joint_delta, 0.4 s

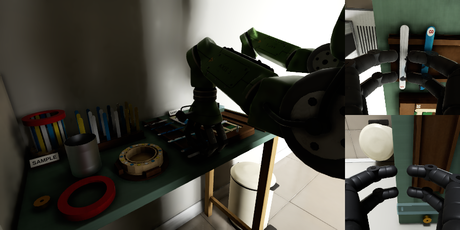R joints 7 -15 54 72 122 146 23, 466 -247 71, 0 0 -100, -2 100 0, 12, tips 18 -14 131, 18 14 130, -18 14 131, -18 -14 130. L joints -15 -39 42 103 50 -135 -114, 314 136 16, 0 0 -100, 100 2 0, 13, tips 18 14 130, 18 -14 130, -18 -15 131, -18 14 130. Torso joints 708. Base. Camera -18 440 280, 81 -50 -33, -54 -84 -4

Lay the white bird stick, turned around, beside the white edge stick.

R500499500500500500500499t500501499i500499500m500500500r500501500 L500506488498489516489490t500495500i500504500m500506500r500494500 B500500500
